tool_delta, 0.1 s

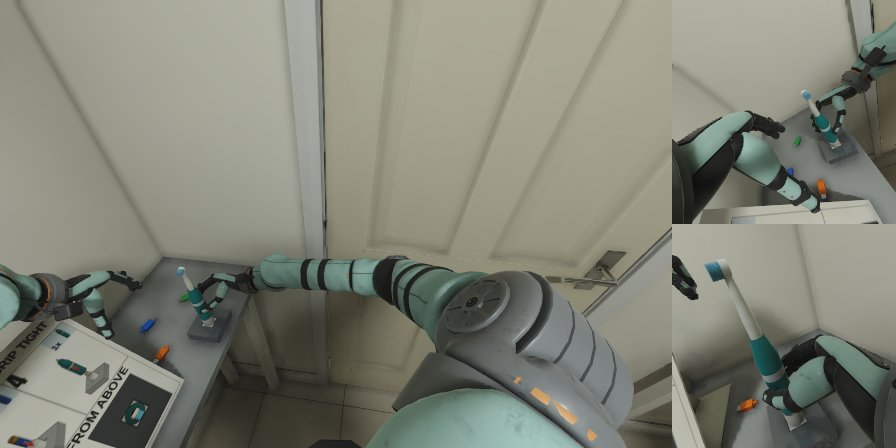R -322 573 383, -65 44 -62, -69 1 73, 28, tips 14 19 104, 18 60 105, 4 60 105. L -388 442 287, 17 99 2, 12 0 -99, 81, tips 13 10 103, 20 -89 104, 5 -89 105. Base. Camera 677, 0 64 77, 100 -1 0

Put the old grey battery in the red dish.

R503498501470503513506t499497500i500502500m500502500 L500500500t500500500m500500500 B500500500
